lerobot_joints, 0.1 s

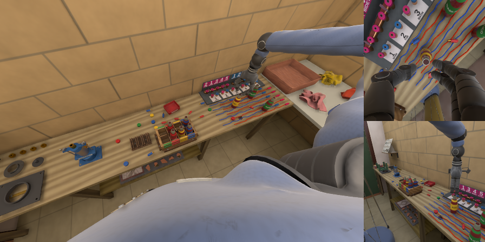R joints 99 66 -122 87 -66 5 -111, 716 -657 1014, 0 1 -100, -75 -66 -1, 35, tips 0 -29 176, 15 28 178, -15 28 178. Torso joints 923. Base. Head -15 57. Camera 124 -29 1726, 52 -13 -84, -26 -97 -1
{"j1.pos": 98.6, "j2.pos": 66.1, "j3.pos": -122.0, "j4.pos": 87.1, "j5.pos": -65.6, "j6.pos": 4.5, "j7.pos": -110.7, "grip.pos": 23, "thumb_x.pos": 0.0, "thumb_y.pos": -29.3, "thumb_z.pos": 176.2, "index_x.pos": 15.2, "index_y.pos": 28.0, "index_z.pos": 178.0, "middle_x.pos": -15.2, "middle_y.pos": 28.0, "middle_z.pos": 177.7, "t1.pos": 923.5, "forward.pos": 0.0, "left.pos": 0.0, "turn_left.pos": 0.0, "pan.pos": -14.9, "tilt.pos": 56.9}

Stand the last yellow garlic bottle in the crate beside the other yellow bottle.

{"j1.pos": 98.6, "j2.pos": 66.1, "j3.pos": -122.0, "j4.pos": 86.7, "j5.pos": -65.8, "j6.pos": 4.3, "j7.pos": -111.0, "grip.pos": 23, "thumb_x.pos": 0.0, "thumb_y.pos": -28.8, "thumb_z.pos": 176.1, "index_x.pos": 15.2, "index_y.pos": 28.1, "index_z.pos": 177.9, "middle_x.pos": -15.2, "middle_y.pos": 28.1, "middle_z.pos": 177.6, "t1.pos": 923.4, "forward.pos": 0.0, "left.pos": 0.0, "turn_left.pos": 0.0, "pan.pos": -14.9, "tilt.pos": 56.9}
